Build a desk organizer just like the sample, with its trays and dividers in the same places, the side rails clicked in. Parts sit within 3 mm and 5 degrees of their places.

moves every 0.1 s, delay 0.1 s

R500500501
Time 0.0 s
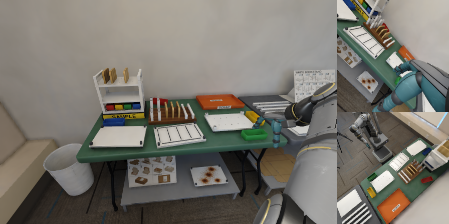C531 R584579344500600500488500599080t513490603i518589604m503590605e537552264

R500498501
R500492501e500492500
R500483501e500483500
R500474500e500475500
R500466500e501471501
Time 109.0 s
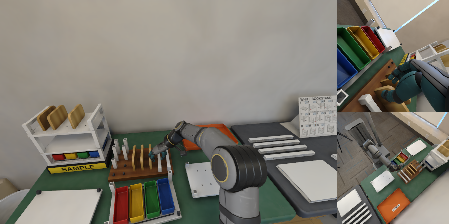C531 R486642364490598515402493480027t512520605i517560606m504559605e535567296

B501512500
B503528500
B504544500
B505555500
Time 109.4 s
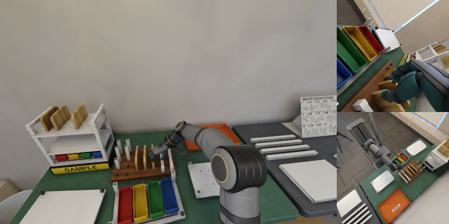C531 R486640366490598515402493480027t512520605i517560606m504559605e537565299

B505558500
B506556500
B505547500
B503534500
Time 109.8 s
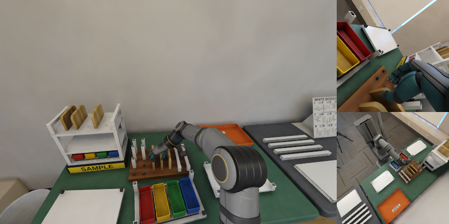C531 R485643367490598515402493479027t512520605i517560606m504559605e538567299

B501517500
hold
hold
hold
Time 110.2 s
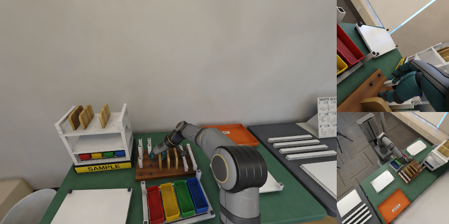C531 R488638366490598515402493480027t512520605i517560606m504559605e537563298

hold
hold
hold
R487499504498501499500
R474498509496502497500
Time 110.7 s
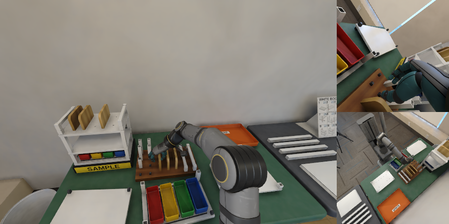C531 R487638366490598515402493480027t512520605i517560606m504559605e537563298

R458499515493504496500
R449500520492505495500
R446503523491505495500
R448505524492505495500
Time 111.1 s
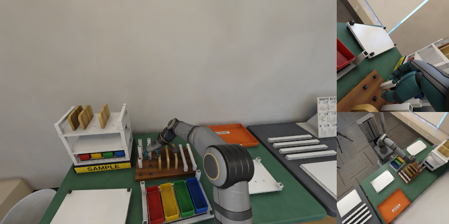C531 R478637369494599510402496483027t512520605i517560606m504559605e532566303

R456506522493504496500
R466506518495503497500
R478505512497502498500
hold
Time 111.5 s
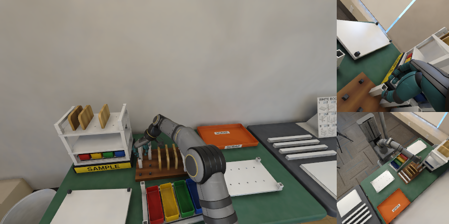C531 R464639376499600501401499487027t512520605i517560606m504559605e523577312

hold
hold
hold
hold
R501509500
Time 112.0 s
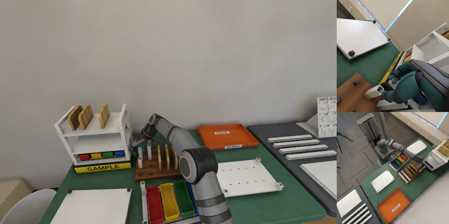C531 R461640377500600500401500488027t512520605i517560606m504559605e521580314

R501519500
R501528500
R501530500499500500500
R501527500
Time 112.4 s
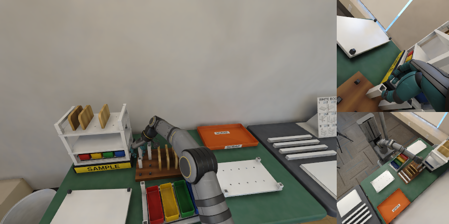C531 R461644377500600500401500488027t512520605i517560606m504559605e521581315

R501522500
hold
hold
hold
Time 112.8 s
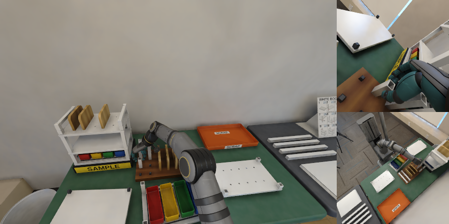C531 R461651377500600499401500488027t512520605i517560606m504559605e521584316

R500501500t500503500i501496500m500497500
Rt500505500i501494500m500495500
Rt500505500i500494500
Rt500505500i500494500m500495500
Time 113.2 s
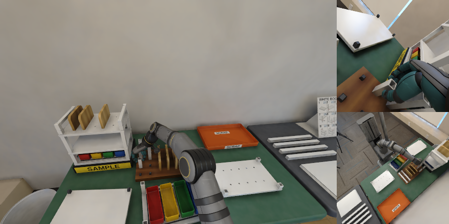C531 R461652377500600499401500488022t513522605i518557606m504557605e521584317

R501499500t500504500i500494500m500495500
Rt500499500i500497500m500495500
Rt500503499i500497499m500499500
Rt501511497i499494498m500499499
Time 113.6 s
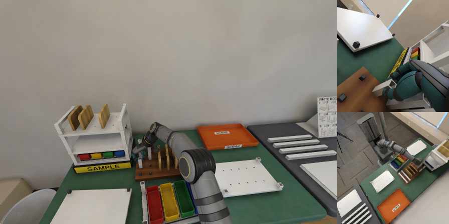C531 R461652377500600500401500488015t512524605i518552606m504552606e521584316

Rt502518494i499491496m500498498
Rt502518494i499489496m500496498
Rm500495498
Ri500488496
